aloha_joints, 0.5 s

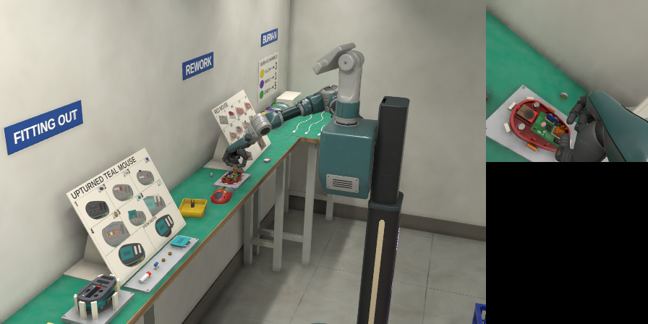R joints 109 70 -123 112 58 -49 56, 542 -287 831, 0 0 -100, 100 -1 0, 7, tips 18 31 107, 18 63 107, 7 44 74, -10 40 66, -22 39 60. Torso joints 587. Base. Camera -220 1731 1656, 32 -88 -35, -94 -34 1
[1.897, 1.223, -2.146, 1.956, 1.018, -0.847, 0.984, 0.08, 0.018, 0.031, 0.107, 0.018, 0.063, 0.107, 0.007, 0.044, 0.074, -0.010, 0.040, 0.066, -0.022, 0.039, 0.060, 0.587, 0.000, 0.000, 0.000]

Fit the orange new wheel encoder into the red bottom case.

[1.868, 1.222, -2.147, 1.957, 0.969, -0.825, 1.019, 0.08, 0.018, 0.031, 0.107, 0.018, 0.063, 0.107, 0.007, 0.044, 0.074, -0.010, 0.040, 0.066, -0.021, 0.039, 0.060, 0.587, 0.000, 0.000, 0.000]
